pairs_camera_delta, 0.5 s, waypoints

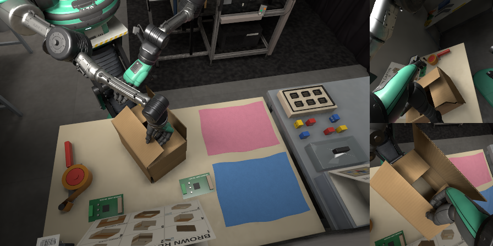R -127 61 763, -44 73 52, 49 -29 82, 2, tips 15 36 125, 22 55 126, 5 51 123, -12 49 122, -28 52 110. L -181 -127 786, -1 51 86, 78 -53 32, 96, tips 15 36 106, 21 -130 107, 4 -130 108, -13 -130 105, -30 -124 85. Base. Camera 1711, 0 -51 -86

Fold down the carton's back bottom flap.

R: position x=+3 y=+3 z=+7 rotation rx=+4.3 ry=+4.0 rz=-2.2 grip=+2 thumb thumb_x=+0 thumb_y=-1 thumb_z=+0 index index_x=+0 index_y=+1 index_z=+0 middle middle_x=+0 middle_y=+1 middle_z=+0 ring ring_x=+0 ring_y=+1 ring_z=+0 little little_x=+0 little_y=+1 little_z=+0 | L: position x=+0 y=+1 z=+0 thumb thumb_x=+0 thumb_y=+0 thumb_z=+0 index index_x=+0 index_y=+0 index_z=+0 middle middle_x=+0 middle_y=+0 middle_z=+0 ring ring_x=+0 ring_y=+1 ring_z=+0 little little_x=+0 little_y=-1 little_z=-1 | base forward=+0 left=+0 turn_left=+0.0
